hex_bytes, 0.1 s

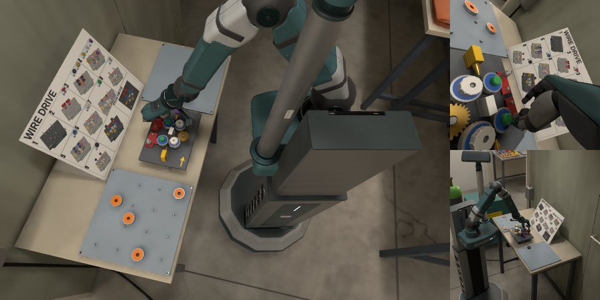R -196 871 490, -7 96 28, -97 0 -25, 21, tips 16 22 124, 15 71 125, 7 44 74. Base. Camera 1827, 4 92 39, 100 -5 0

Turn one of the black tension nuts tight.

7A28078188107F8826D207F17F1802800800800800800800800800803
